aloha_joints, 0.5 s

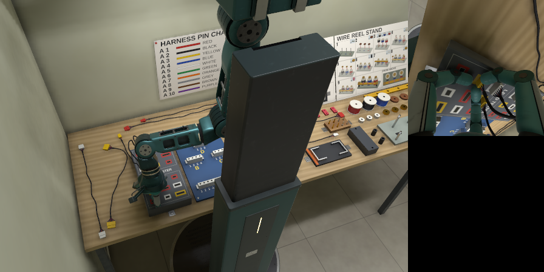R joints -81 -2 87 28 -88 79, 101 277 824, 21 2 -98, 98 0 21, 16, tips 0 -15 134, 15 9 135, -14 8 134. Torso joints 833. Base. Camera -611 385 1924, 61 -26 -75, -37 -93 2
[-1.419, -0.043, 1.515, 0.484, -1.539, 1.380, 0.11, 0.000, -0.015, 0.134, 0.015, 0.009, 0.135, -0.014, 0.008, 0.134, 0.833, 0.000, 0.000, 0.000]

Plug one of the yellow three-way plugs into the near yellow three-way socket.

[-1.361, -0.031, 1.480, 0.547, -1.564, 1.319, 0.04, 0.000, -0.029, 0.139, 0.003, 0.001, 0.121, -0.004, 0.002, 0.123, 0.833, 0.000, 0.000, 0.000]
